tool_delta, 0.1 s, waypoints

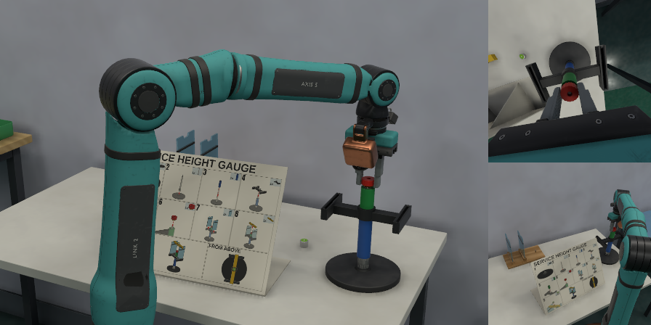R 288 596 1552, 0 100 0, 89 0 -45, 31. Camera 840, 0 34 94, 100 0 0

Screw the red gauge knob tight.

R500500500500500499512
